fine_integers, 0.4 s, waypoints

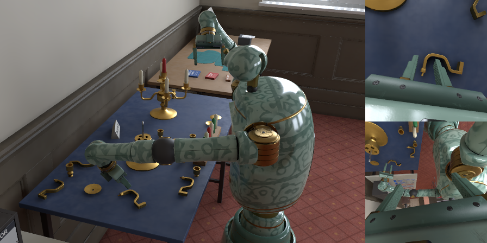R 254 -332 440, -7 65 -76, -99 -10 1, 110. L 580 57 55, -41 -33 -85, -64 77 1, 36. Base. Camera 351 1350 985, 1 -89 -45, -100 -2 3
25449,-33231,44044,-19092,17317,7179,11000,57962,5668,5455,8975,-24529,2370,3580,0,0,0

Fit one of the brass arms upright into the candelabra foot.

25525,-33197,44116,-19103,17255,7277,11000,57762,5663,1655,8893,-24447,2573,3580,1,0,0
